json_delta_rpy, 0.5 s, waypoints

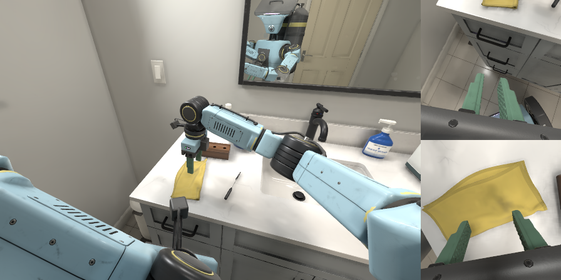R 557 -229 61, 4 4 -100, 68 -74 -1, 62. L 283 -66 94, 58 -12 -81, -53 -81 -26, 22. Camera 99 -43 470, 74 -41 -53, -48 -88 0

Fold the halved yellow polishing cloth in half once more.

{"right": {"position": {"x": -6.5, "y": 11.1, "z": -16.8}, "rotation": {"roll": -2.2, "pitch": 2.1, "yaw": 11.6}}, "left": {"position": {"x": 0.1, "y": 0.0, "z": -0.1}}}
